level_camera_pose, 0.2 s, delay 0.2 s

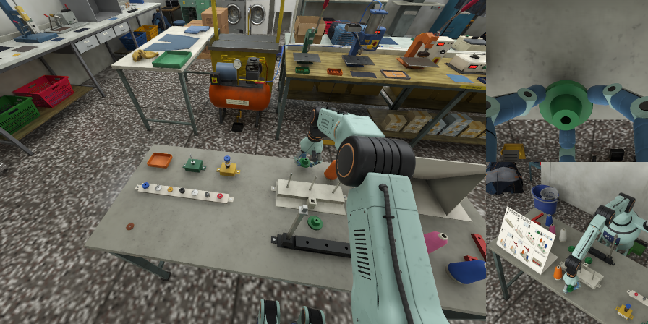R 294 640 558, 0 100 1, -78 -1 62, 48, tips 0 -32 146, 27 16 146, -27 16 146. Base. Camera 1483, 0 76 65, 100 0 0
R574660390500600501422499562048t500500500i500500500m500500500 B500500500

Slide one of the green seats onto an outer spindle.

R564647379500600501422500562033t500511497i487492495m513492495
